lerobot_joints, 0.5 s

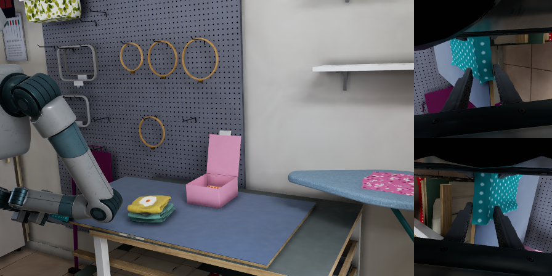R joints 24 14 -105 116 -34 -103 8, 348 38 24, 80 8 -60, 60 -4 80, 43. L joints 19 36 -103 126 -45 -91 12, 345 113 23, 83 -10 -56, -56 -6 -82, 42. Torso joints 749. Base. Camera -732 -1299 657, 84 50 -20, 50 -86 -4
{"right_j1.pos": 23.7, "right_j2.pos": 13.5, "right_j3.pos": -104.9, "right_j4.pos": 115.8, "right_j5.pos": -34.3, "right_j6.pos": -103.2, "right_j7.pos": 7.6, "right_grip.pos": 33, "left_j1.pos": 19.3, "left_j2.pos": 36.5, "left_j3.pos": -103.2, "left_j4.pos": 126.0, "left_j5.pos": -45.0, "left_j6.pos": -90.9, "left_j7.pos": 11.9, "left_grip.pos": 33, "t1.pos": 749.2, "forward.pos": 0.0, "left.pos": 0.0, "turn_left.pos": 0.0}

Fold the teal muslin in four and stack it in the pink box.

{"right_j1.pos": 20.7, "right_j2.pos": 14.1, "right_j3.pos": -101.5, "right_j4.pos": 117.6, "right_j5.pos": -36.4, "right_j6.pos": -102.7, "right_j7.pos": 3.3, "right_grip.pos": 29, "left_j1.pos": 19.1, "left_j2.pos": 36.5, "left_j3.pos": -103.4, "left_j4.pos": 127.8, "left_j5.pos": -45.4, "left_j6.pos": -92.6, "left_j7.pos": 10.3, "left_grip.pos": 28, "t1.pos": 748.8, "forward.pos": 0.0, "left.pos": -0.1, "turn_left.pos": 0.0}
